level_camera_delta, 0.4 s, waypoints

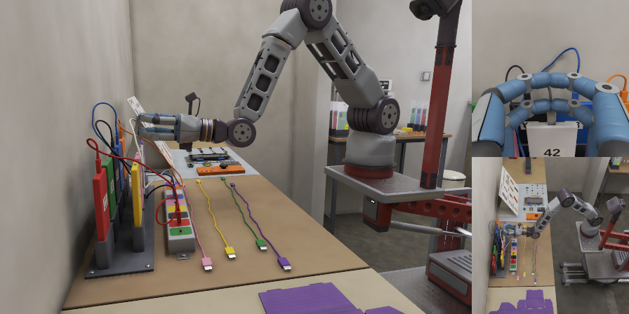R -235 90 793, -97 -11 -23, -23 -1 97, 0, tips 19 -5 131, 18 5 131, -18 8 130, -18 -7 130. Base. Camera 310, 0 21 98, 100 0 0

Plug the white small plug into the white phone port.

R501504500500500498500t500511493i500484489m500486491r500514491 B500500500
